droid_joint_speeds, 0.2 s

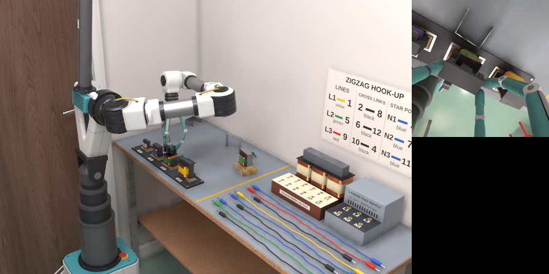R joints 105 35 -95 121 -78 100 -6, 346 -106 910, -11 -22 -97, 4 -98 22, 47, tips 0 -70 200, 9 4 200, -9 4 200. Torso joints 269. Base. Camera -622 -1761 1837, 51 75 -42, 82 -57 0

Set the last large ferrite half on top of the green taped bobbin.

[-0.01, 0.01, -0.01, 0.00, -0.02, -0.01, 0.00, 0.82, 0.000, 0.000, 0.000, 0.000, 0.000, 0.000, 0.000, 0.000, 0.000, 0.000, 0.000, 0.000, 0.00]
